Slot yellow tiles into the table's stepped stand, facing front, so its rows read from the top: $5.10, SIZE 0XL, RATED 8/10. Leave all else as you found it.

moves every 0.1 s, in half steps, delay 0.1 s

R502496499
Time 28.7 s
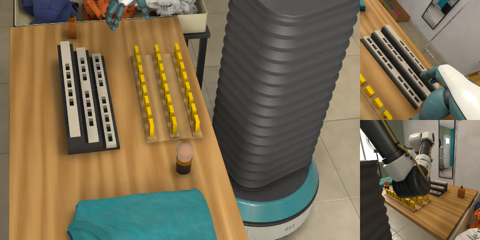C545 R478778630500600499414500448096t515488623i521606624m504606625r487607622l472604602e540769698

hold
Ri501500500r500489501l500498501
Ri502500500m501500500r500458494l502476507
Rm502500500r502436467l506446496
Rm502500500r503448447l507439468
Ri501500500r502476456l504462454
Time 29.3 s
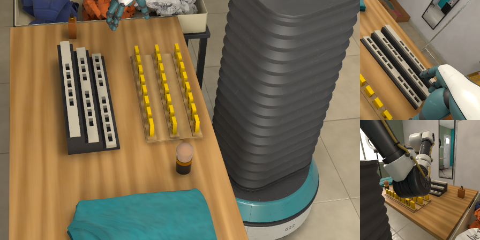C545 R478778630500600499414500448096t515488623i523605624m505606625r488563614l474578609e540769698

Rl502488463
Rl500500483
Rr500501495l501500494
R501492498r500501496
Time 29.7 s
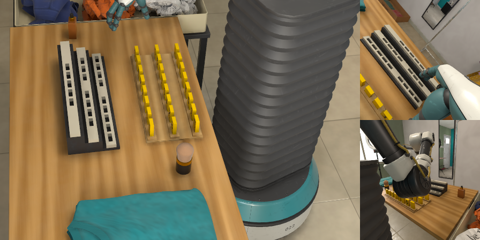C545 R478778630500600499414500448096t515488623i524605624m506606625r490539570l478539562e540769698

R501478498e499480502
R503460497e501462504
R502448499e503450503
R504458499e503454505
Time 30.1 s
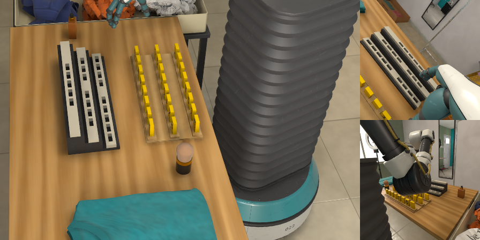C545 R478774629500600499414500448096t515488623i524605624m506606625r490540567l479539559e540765698

R504470499e505464505
R502486499
hold
hold
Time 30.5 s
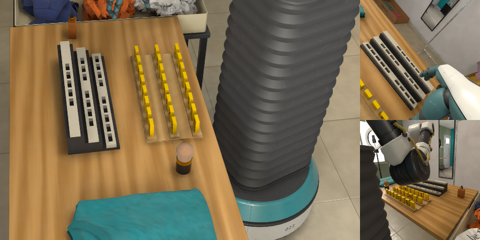C545 R478767629500600499414500448096t515488623i524605624m506606625r490540567l479539559e540758698

hold
hold
B500500501
B501504508
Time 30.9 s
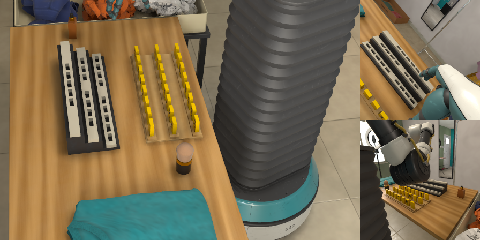C545 R478768630501600499414500448096t515488623i524605624m506606625r490540567l479539559e540758698

B502512520
B502520535
B503527549
B504534560
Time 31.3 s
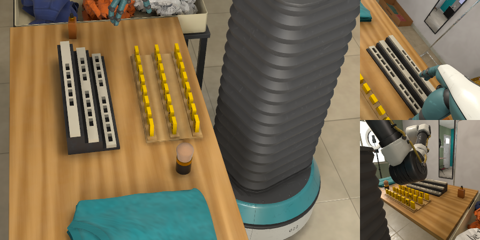C545 R481768620501600499417500444096t515488623i524605624m506606625r490540567l479539559e540758690

B504539567
B504540572
B504541575
B503540572
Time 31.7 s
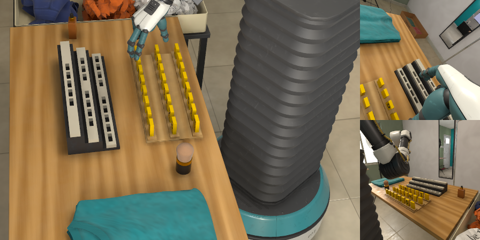C545 R498768581501600500430500429096t515488623i524605624m506606625r490540567l479539559e542758663

B503538567
B503533559
B503526548
B502519535
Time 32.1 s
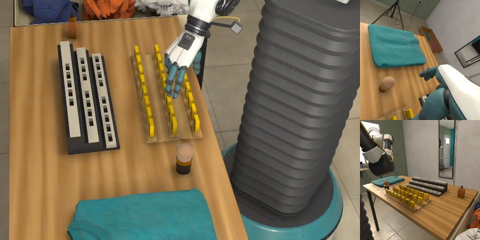C545 R523768548501600500446500416096t515488623i524605624m506606625r490540567l479539559e548758637

B502511520
hold
hold
hold
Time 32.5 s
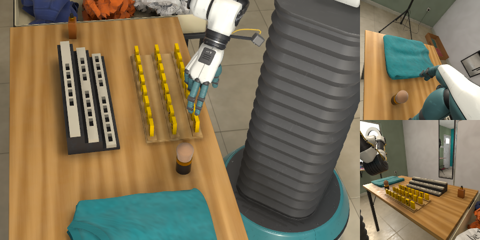C545 R533768537500600500452500412096t515488623i524605624m506606625r490540567l479539559e552758628

hold
hold
hold
hold
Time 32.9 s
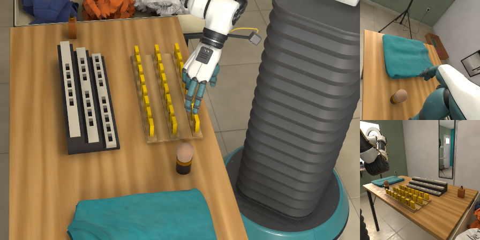C545 R532768538501600500451500413096t515488623i524605624m506606625r490540567l479539559e552758628

hold
hold
R510500499495500495500t500509501i500488501m500491500
R527504499489500488500t500512501i500485501m500488500
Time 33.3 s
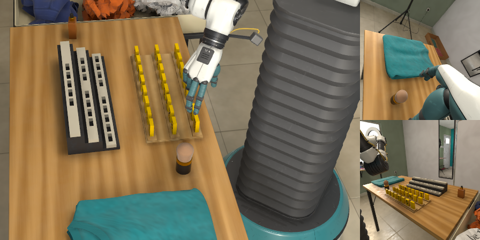C545 R532768538501600500451500413096t515488623i524605624m506606625r490540567l479539559e552758628

R558508501476500471500t500513501i500487500m500488500
R588506506463502452500t500512500i500489500m500488500
R610490517453508430500t500513500i500488500m500488500
R614470524449514416500t500512500i500488500m500488500
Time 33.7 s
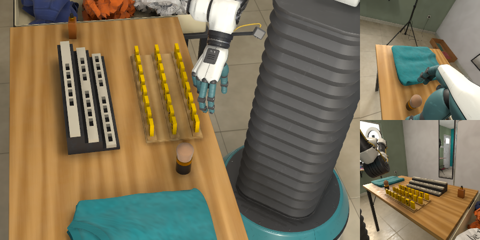C545 R543770537520597484451496413073t515502624i524589625m506592625r490540567l479539559e553760637

R599446532452520403500t500512500i500488500m500488500
R578426538458524395500t500511500i500488500m500488500
R547410539464528392500t500510500i500488500m500488500
R518406537470532390500t500509500i500495500m500488500
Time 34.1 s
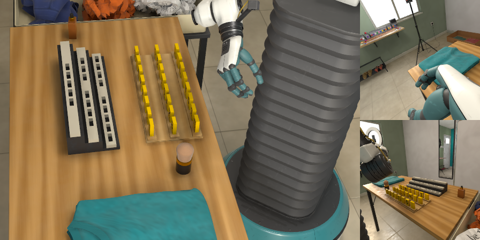C545 R565758543568554451439506421043t515517624i524573626m506577625r490540567l479539559e556759659

R486406535473534389500t500509500i500496500m500495500
R459412533478536390500t500503500m500496500
R434422534480538390500t500504500
R416434534481538387500t500506499i500496499m500495499r500500499
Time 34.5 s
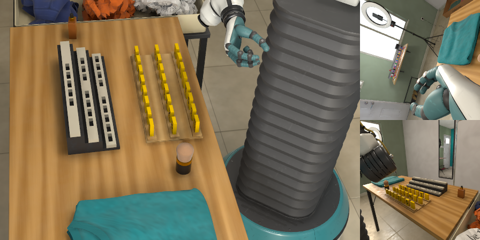C545 R563737550569486429439542432024t515527625i524566626m506567626r490540567l479539559e558753676

R401454534484538390500t500501500i500499500m500499500
R391470534485540392500t499500500
R387488533483540395500t500498500
R385504536484542397500i500501500
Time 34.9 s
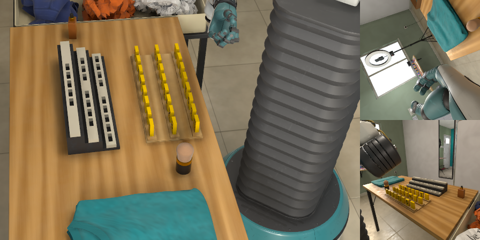C545 R541725557517442421468573439020t515529624i524564625m506564625r490540566l479539559e558747685

R390522537484542399500
R397534539483542401500
R403550542483546401500
R412560543483548401500
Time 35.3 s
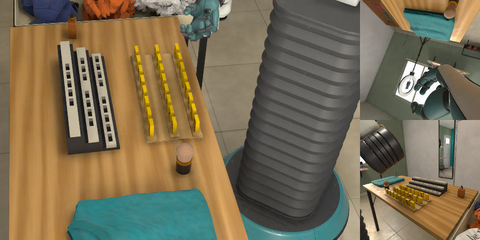C545 R515729566451446432506576435021t515529624i524565625m506565625r490540566l479539559e557745689

R425572544480550400500
R437578545480554400500
R454584545480558400500
R474584542482562399500
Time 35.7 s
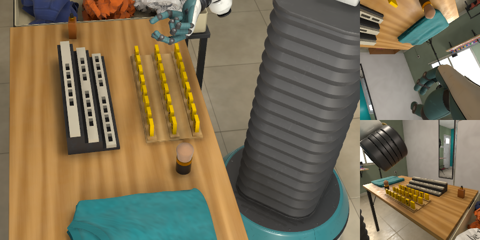C545 R497746577408492462528553420021t515528624i524565625m506565625r490540566l479539559e554743688

R495580536485564403500
R515574533488566404500
R534564528491568407500
R550552524495572408500
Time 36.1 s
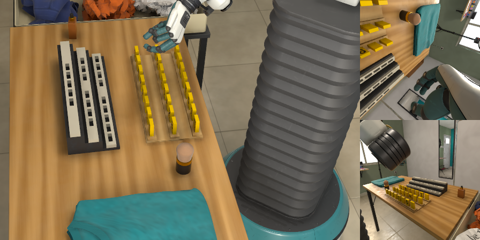C545 R495766588417556501516526405021t515528624i524565625m506565625r490540566l479539559e549744684

R561534519503568417500
R564520516508562428500
R550508510510542450500
R532500504507524471500
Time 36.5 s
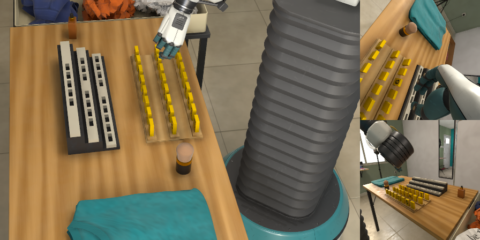C545 R506775593464589528487525404021t515528624i524565625m506565625r490540566l479539559e542743677

R515498500503510489500
hold
R501498498
R501498498500500500500
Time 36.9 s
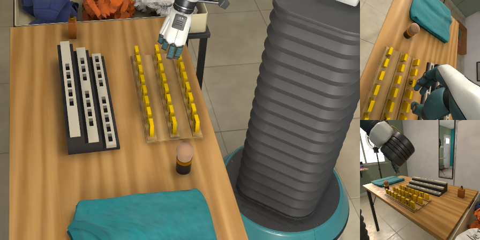C545 R513776595486592536477532408021t515528624i524565625m506565625r490540566l479539559e540743675

hold
R501498496
hold
R501498498
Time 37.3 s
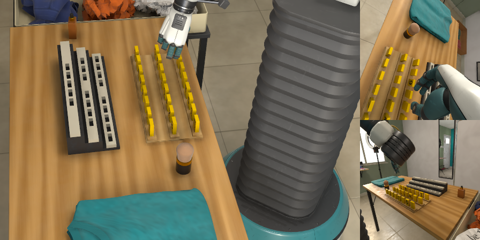C545 R513776595486592536477532408021t515528624i524565625m506565625r490540566l479539559e539742676

R503504503500506500500
R505512513499518502500
R510532537497544505500
R512552561496568509500
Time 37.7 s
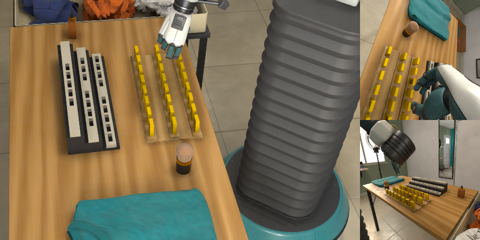C545 R513777597488592536472532409021t515528624i524565625m506565625r490540566l479539559e540742677

R515566583494582516500
R519570598491586521500
R519570607488580526500
R518566609489570528500
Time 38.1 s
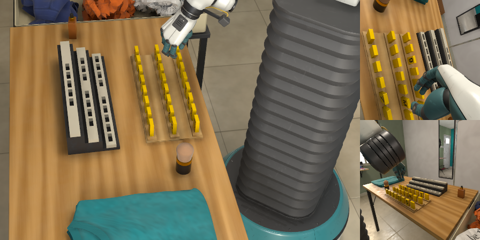C545 R515789610498593536432525431021t515528624i524565625m506565625r490540566l479539559e558746688

R518560601488558524500
R514550587489548519500
R509532560493532514500
R506516530496516509500
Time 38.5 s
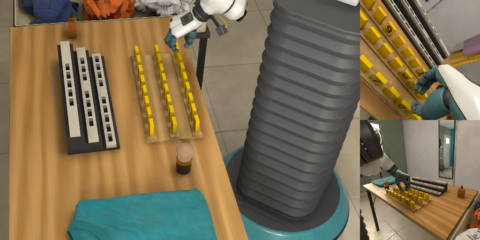C545 R519803635497596527404504474021t515528624i524565625m506565625r490540566l479539559e575740701

R503504510499506504500
R502500499500502500500
hold
hold
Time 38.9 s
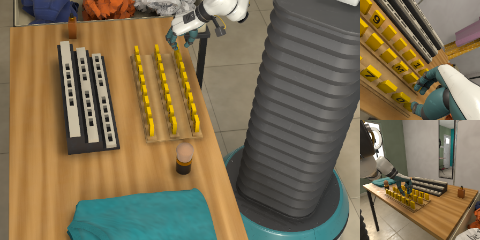C545 R519806639495597525402500481021t515528624i524565625m506565625r490540566l479539559e578738702

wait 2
R501496496
hold
R503496495
hold
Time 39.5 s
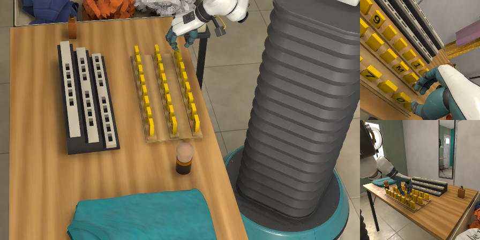C545 R519806639495597525402500481021t515528624i524565625m506565625r490540566l479539559e577738702

hold
hold
R499516496502498499500
R497536495502496499500t500504500i500495500m500495500
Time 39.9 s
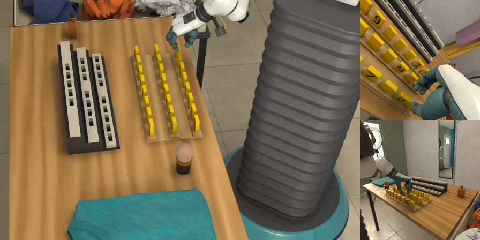C545 R519806638495597525402500481021t515528624i524565625m506565625r490540566l479539559e578739702

R497548495
R499550496t500504500i500495500m500494500
R501538498t500504500i500495500m500494500
R502524499i500495500m500495500
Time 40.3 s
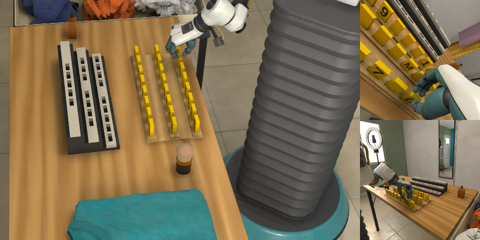C545 R519816638495596526402500480012t515532624i524560625m506559626r490540566l479539559e582744698

Rt500504500i500494500m500494500
Rt500502499i500499499m500498499
Rt501507498i499497499m500497498r500500499l500500499
Rt501513496i499496498m500496497r500500497l500500497
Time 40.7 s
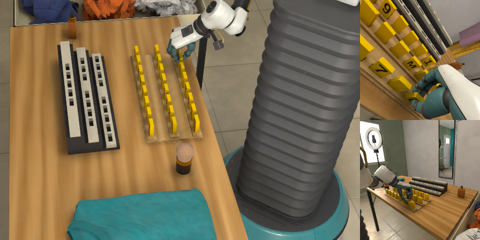C545 R519818638495597526402500480008t515533625i524556626m506556626r490540566l479539559e584745696

Rt501514496i499494498m500495497l501500497
R501488496i499493498m500493497r500500497
R499474496r500500497l501501497
R495446495m499493497
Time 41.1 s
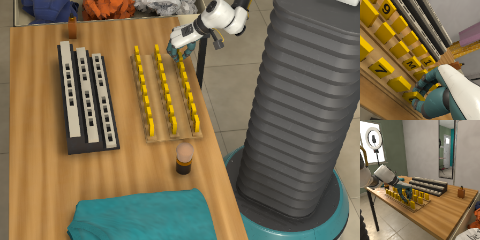C545 R519818638495597526402500480006t515535624i524557626m507556625r490540563l479539557e583745697

R486422495r500500497
R465420491502498499500r500501497l500500498
R442432484
R422448479502498501500
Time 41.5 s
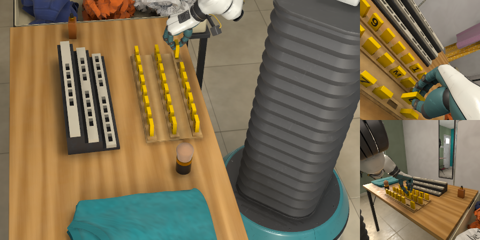C545 R515804638495596526402500479006t515535624i524556626m506556626r490540560l479540554e571737702

R403470476504500501500t502513496r500501498l500501498
R384488476504500501500
R373500481504498499500
R367504489r500501499l500501499
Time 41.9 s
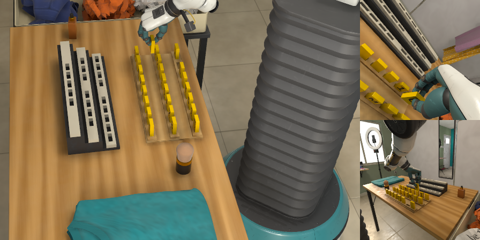C545 R492798633495596528402501478006t515535624i524556626m506556626r490541557l478541551e541722698

R366504502501498498500
R367508512499498498500
R376514524497496497500
R390524530
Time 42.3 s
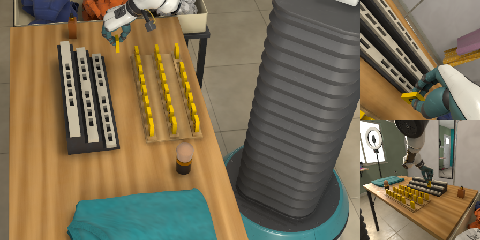C545 R467799633496596529403503477006t515535624i524556626m506556626r490542556l478542551e530719690

R422540526498498499500
R461554516
R489546505
R500528500
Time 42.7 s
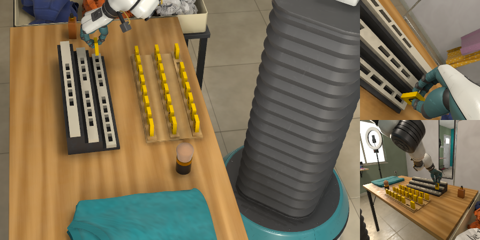C545 R449807638499596527403505476006t515535624i524556626m506556626r490542556l478542551e532731681

R504512499
hold
R504500499500500500500
hold
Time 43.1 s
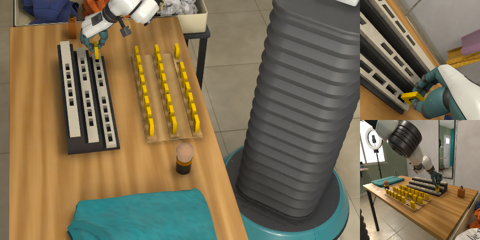C545 R449811638498596527403505476006t515535624i524556626m506556626r490542556l478542551e534735679

hold
R504500499499500502500
R504506501495500503500
R507508502495500503500
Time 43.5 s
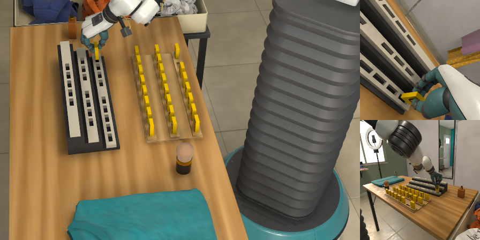C545 R450812638497597526403504476006t515535624i524556626m506556626r490542556l478542551e534735679

R504506501497502503500
R504504499
R501504498
R501506498
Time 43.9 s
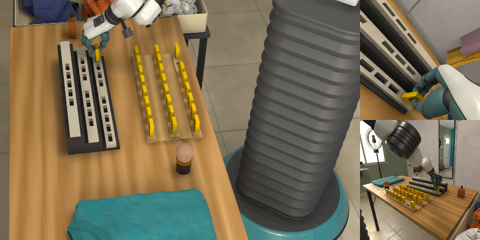C545 R450814639496597524403502477006t515535624i524556626m506556626r490542556l478542551e535736679

R501508498
R502508499
R502506499
R502506499i498493497r499501499
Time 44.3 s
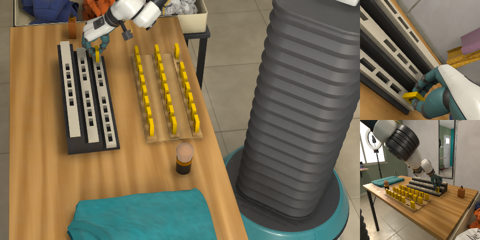C545 R450816639496597524403502477006t515535624i524556626m506556626r490542556l478542551e536738678

R501504498
hold
hold
hold
hold
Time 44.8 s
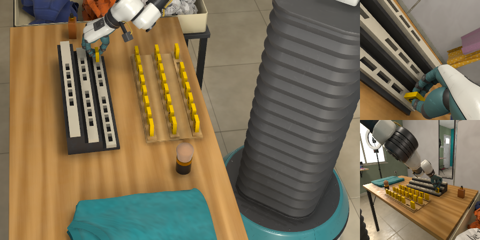C545 R450817639496597524403502477006t515535624i524556625m506556626r490543556l478542550e537739677

R502496499
hold
R502496499
R502496499
hold
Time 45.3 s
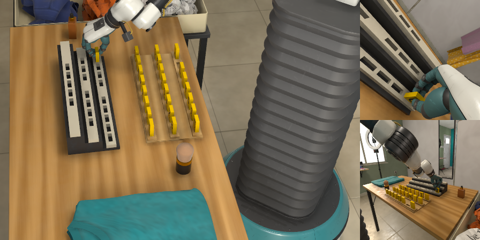C545 R450817639496597524403502477006t515535624i524556625m506556626r490543556l478542550e537739677

R502496499
Rt502510497i499494498m500495498
Rt501504499i500498499m500498499
R502498499t500499500i500501500m500501500
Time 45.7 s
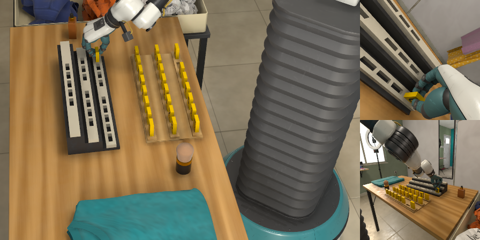C545 R450817639496597524403502477007t515534624i524556625m506556626r490543556l478542550e537739677

Rt500497500i500503500m500503500
Rt500495500i500505500m500505500
R501496498i500504500
R501494498t500499500i500504500m500505500r500498502l500499502
R501486498r500499504l500499503
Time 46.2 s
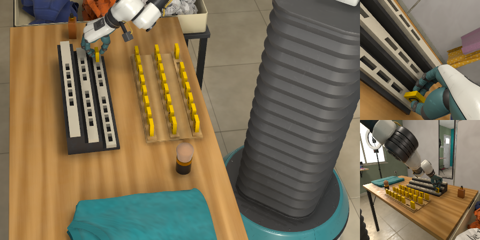C545 R450818639496597524403502477014t515530624i524560625m506560626r490543556l478542550e537739677

R502478499t500499500i500503500m500503500r501497504l501498506
R502460499t500499500r500499506l500500504
R504446499r500499503l500500502
R521454494r500500502l500500502
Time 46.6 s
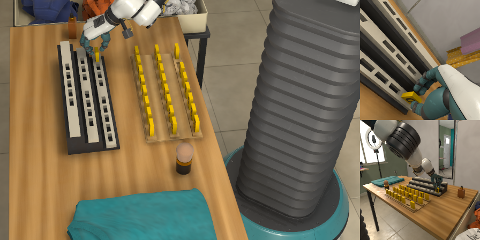C545 R450813639496597524403502477020t515529624i524564625m506564626r490540561l478540556e535736680

R546474488500502500500r500500502
R582496483502504501500
R613508475502504501500r500500502l501500502
R627514473501506502500r500500502
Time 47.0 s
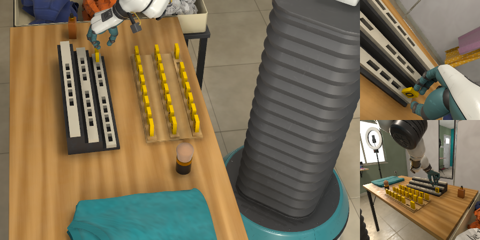C545 R459808637496597524402501478021t515529624i524565626m506564626r490540564l478540557e534728687

R622512475501506502500
R588510481l500499501
R552506486502502499500
R521502493
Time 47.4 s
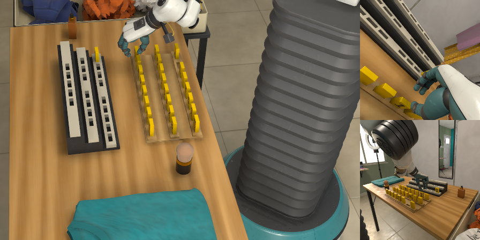C545 R483810633495597525402499481021t515529624i524565626m506564626r490540566l479540559e548737692

hold
hold
hold
R501508498500498500500
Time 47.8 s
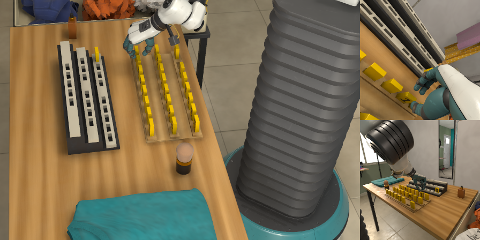C545 R485811632495597525402500482021t515529624i524565626m506564626r490540566l478539560e550739691

R501520498500496500500t500505500i500494500m500494500
R499528498
R499528498i500494500m500494500
R499522498t500504500i499494500m500494500
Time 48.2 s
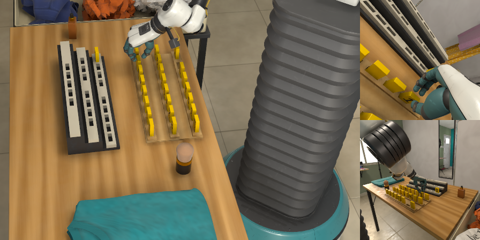C545 R485815632495597525402500480013t515532624i524561626m506560626r490540566l478539560e553742690

R501512498t500504500i500494500m500494500
R501504498t499500500m500498499
Rt500506498i499498499m500498498
Rt501512496i498496498m499496497r500500497l501501498
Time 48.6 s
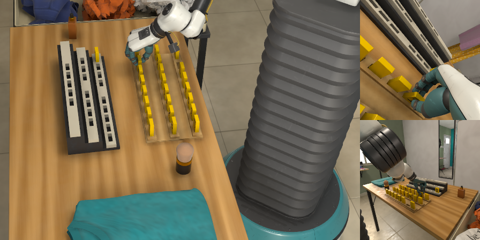C545 R485818632495597525402500480008t515533625i525556626m507556626r490540566l478539560e555744688

Rt502516495i498495497m499494497
Rt502514495i499494497r500500497l501501497
R501490498i499493497m500493497r500500497
R501480498t501513496r500500497l500500498
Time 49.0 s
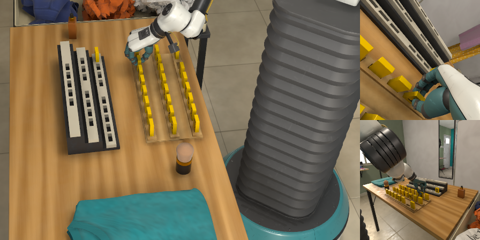C545 R485819632495597525402500480006t515535624i524557626m506556625r490540563l479540557e555744688

R499468498r500500497l500500498
R495458497
R472456495r500501497l500501498
R445460494501500498500
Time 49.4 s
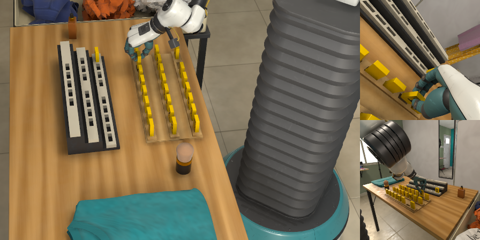C545 R485813632495597525402500480006t515535624i524556625m507556625r490540560l479540555e551740690

R409456491
R387452488501498498500r500501498l500501498
R385464488499498498500
R400484491499500498500
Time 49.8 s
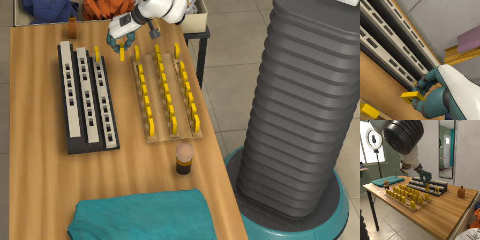C545 R468805631496597526402502480006t515535624i524556625m507556625r490541558l478541553e537731687

R434520494t502513496r499501499l500500499
R466546494
R489546497
R501530498
